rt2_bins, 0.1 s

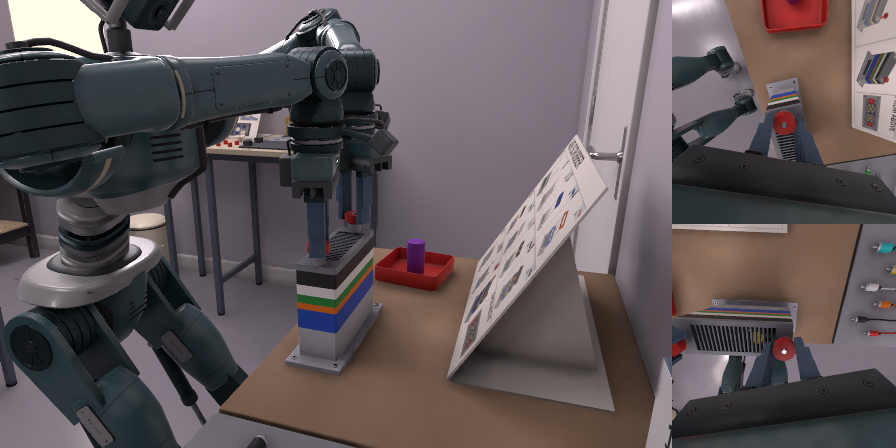R 416 -209 170, 0 0 -100, 13 -99 0, 29. L 436 -67 170, 0 1 -100, 82 -57 0, 28. Base. Camera 573 -823 393, -20 93 -30, 98 21 -1

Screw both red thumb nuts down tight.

0 128 128 128 128 128 84 208 127 128 128 128 128 85 207 128 128 128
